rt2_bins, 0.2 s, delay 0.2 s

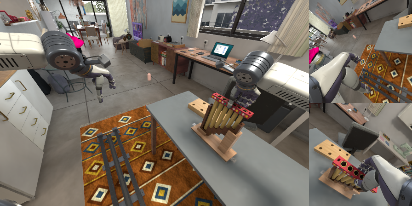R 607 -225 1041, 3 5 -100, 74 -67 -1, 24, tips 16 25 124, 23 65 126, 5 64 125, -12 63 122, -27 61 109. L 490 321 1092, 3 0 -100, -100 -8 -3, 89, tips 14 5 125, 23 -99 125, 7 -99 125, -10 -40 66, -22 -39 59. Base. Camera 134 21 1359, 77 19 -61, 24 -97 0

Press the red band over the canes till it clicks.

0 128 128 124 128 128 128 231 128 128 128 128 128 128 128 128 128 128 128 128 128 128 128 128 128 128 128 128 128 17 128 128 128 128 128 128 128 128 128 128 128 128 128 128 128 128 128 128
